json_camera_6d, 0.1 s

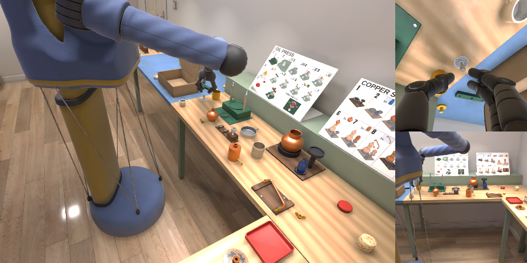R 55 -284 1534, -5 54 84, -92 -35 17, 28, tips 0 -26 177, 15 25 178, -15 25 178. Base. Camera 765, 4 -80 -59
{"arm": {"position": [0.055, -0.284, 1.534], "rotation": [-0.390, 0.763, -0.515, -0.919, -0.354, 0.172], "gripper": 0.028, "thumb": [0.000, -0.026, 0.177], "index": [0.015, 0.025, 0.178], "middle": [-0.015, 0.025, 0.178]}, "base": [0.000, 0.000, 0.000]}

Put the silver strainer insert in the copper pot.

{"arm": {"position": [0.054, -0.282, 1.537], "rotation": [-0.388, 0.761, -0.520, -0.920, -0.355, 0.167], "gripper": 0.029, "thumb": [0.000, -0.026, 0.177], "index": [0.015, 0.025, 0.179], "middle": [-0.015, 0.025, 0.179]}, "base": [0.000, 0.000, 0.000]}
